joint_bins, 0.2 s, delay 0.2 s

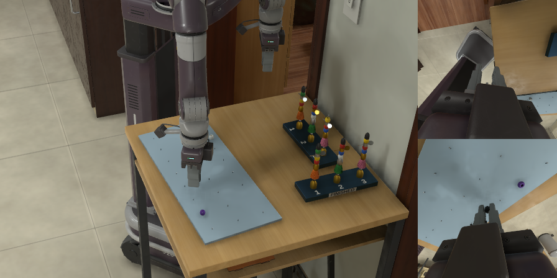R joints 54 52 38 76 -1 13 -72, 283 -502 849, 0 0 -100, 32 -95 0, 12. L joints -40 20 62 96 4 2 65, 256 23 907, -1 1 -100, 48 -88 -1, 26. Torso joints 843. Camera 889 -1619 1937, -36 71 -60, 89 46 1

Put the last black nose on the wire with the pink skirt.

105 118 129 136 129 130 144 23 128 128 128 128 128 128 129 72 128
